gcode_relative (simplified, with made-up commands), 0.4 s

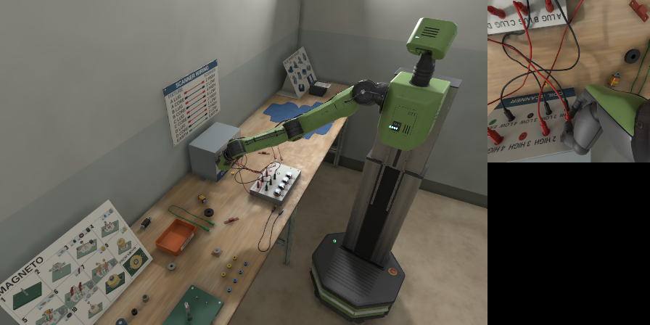R 386 -695 148, -46 -85 -25, 37 6 -93, 1, tips 18 35 106, 19 57 108, 7 45 62, -11 44 56. Base. Camera 1285 166 1059, -62 -50 -61, -62 79 -1

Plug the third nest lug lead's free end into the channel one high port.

G91 G1 X-0.5 Y-3.5 Z-1.9 A-0.3 B-0.2 C0.0 S0.0
M100 (thumb) 0.0 2.1 -1.0
M100 (index) 0.0 -1.0 -1.0
